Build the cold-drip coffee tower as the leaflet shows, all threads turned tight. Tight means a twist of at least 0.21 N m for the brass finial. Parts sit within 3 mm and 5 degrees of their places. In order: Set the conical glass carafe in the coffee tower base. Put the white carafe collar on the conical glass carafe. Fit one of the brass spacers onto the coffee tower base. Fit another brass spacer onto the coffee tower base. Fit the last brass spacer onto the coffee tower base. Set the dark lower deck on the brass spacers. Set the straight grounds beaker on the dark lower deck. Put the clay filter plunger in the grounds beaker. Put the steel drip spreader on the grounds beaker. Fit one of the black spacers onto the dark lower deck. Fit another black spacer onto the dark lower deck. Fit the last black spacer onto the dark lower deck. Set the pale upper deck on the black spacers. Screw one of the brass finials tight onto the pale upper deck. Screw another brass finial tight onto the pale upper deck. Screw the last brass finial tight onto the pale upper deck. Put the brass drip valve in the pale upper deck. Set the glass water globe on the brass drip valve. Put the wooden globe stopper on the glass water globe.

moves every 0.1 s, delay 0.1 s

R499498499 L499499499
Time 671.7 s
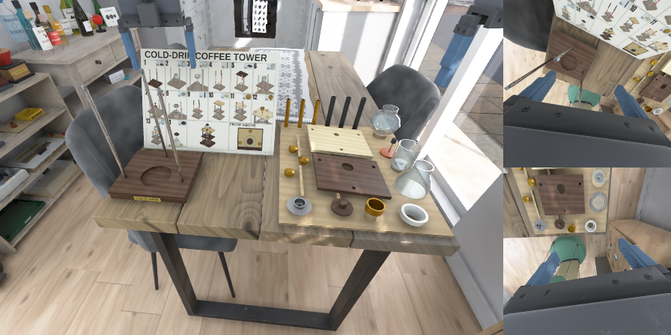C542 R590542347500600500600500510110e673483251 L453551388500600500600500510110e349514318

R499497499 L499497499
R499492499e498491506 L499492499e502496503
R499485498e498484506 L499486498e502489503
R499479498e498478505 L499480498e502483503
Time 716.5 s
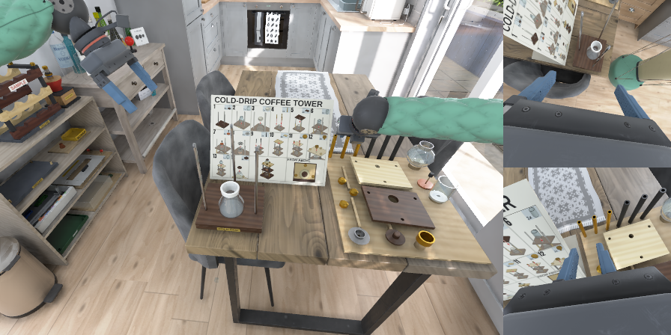C542 R582618422513572569598500481034e673550310 L435570391553585495491499400110e326553300

R519532534501501500500
R513532532
R507524525
R503514515
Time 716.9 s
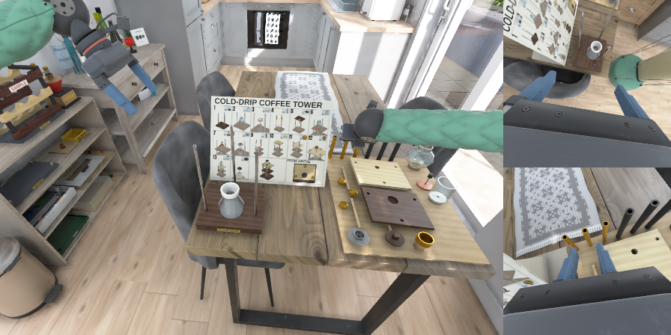C542 R590633436514571569598500480034e670555316 L435572391553585495491499400110e326553299

R500506506
R499499501
hold
hold
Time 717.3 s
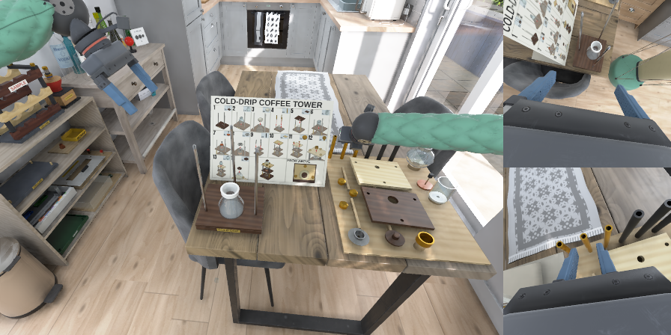C542 R590636439514571569598500480034e669556317 L435572391553585495491499400110e326553299

hold
hold
hold
hold
hold
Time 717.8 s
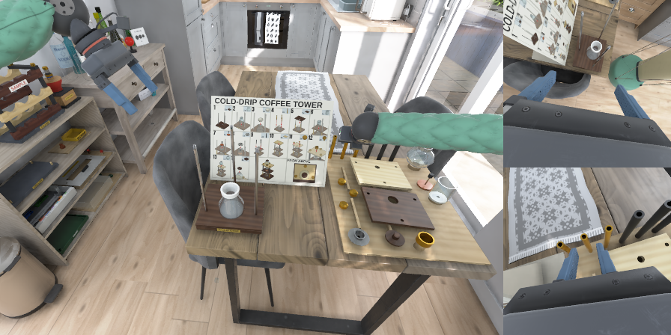C542 R590636439514571569598500480034e669556317 L435572391553585495491499400110e326553299

hold
R498498499
hold
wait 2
R500500501
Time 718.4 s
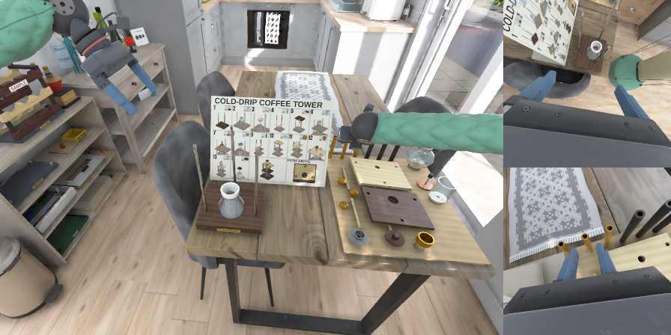C542 R590636439514571569598500480034e669556317 L435572391553585495491499400110e326553299

R501502503
R501507508e490503513
R501511512e488502516
R501512513
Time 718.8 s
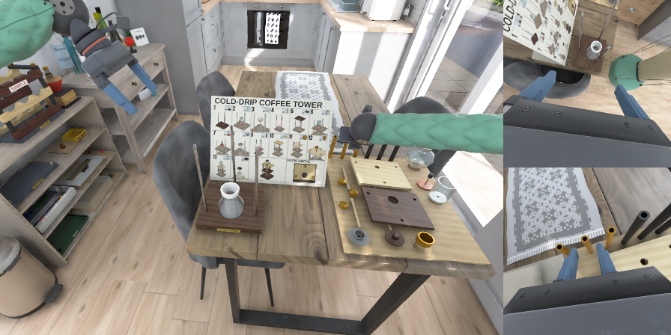C542 R590639443514571569598500480034e666556320 L435571391553585495491499400110e326553299

R501511512
R502507509
R501504504
R501501501
